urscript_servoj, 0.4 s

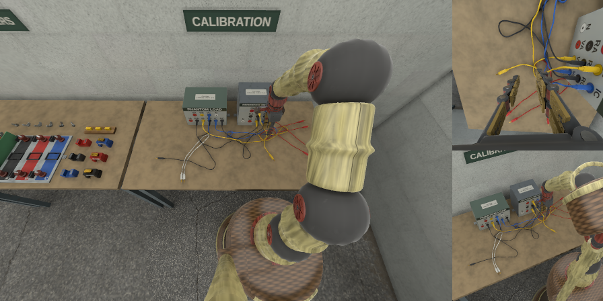R joints 9 9 35 96 -4 39 83, 549 -94 165, 1 -5 -100, 100 3 1, 34. Torso joints 273. Base. Camera 42 184 925, 46 -5 -88, -10 -100 0
servoj([0.1576, 0.1652, 0.6067, 1.6762, -0.0714, 0.6765, 1.4414])
rq_move(188)
set_torso([0.273])
set_base([0.000, 0.000, 0.0000])

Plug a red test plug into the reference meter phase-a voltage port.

servoj([0.3683, 0.1921, 0.6244, 1.6610, -0.1138, 0.6667, 1.6838])
set_base([0.000, 0.000, -0.0006])
